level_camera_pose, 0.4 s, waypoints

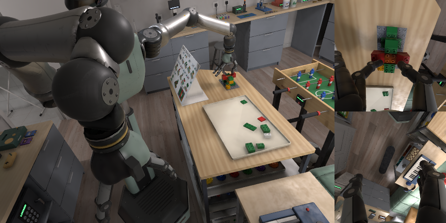R -120 347 215, 0 100 0, 72 0 69, 126, tips 0 -75 145, 23 74 147, 0 74 147, -23 74 147. L 320 732 1329, 0 100 0, 99 0 16, 32, tips 0 26 145, 23 -102 129, 0 -24 147, -23 -101 130. Base. Camera 1631, -11 60 79, 99 17 0
R470587304500600500572500569126t500500500i500500500m500500500r500500500 L580683582500600500599500516032t500500500i500500500m500500500r500500500 B500500500

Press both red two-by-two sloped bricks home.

R470586304500600500572500569126 L579685583500600500599500516032i500499500r500499500
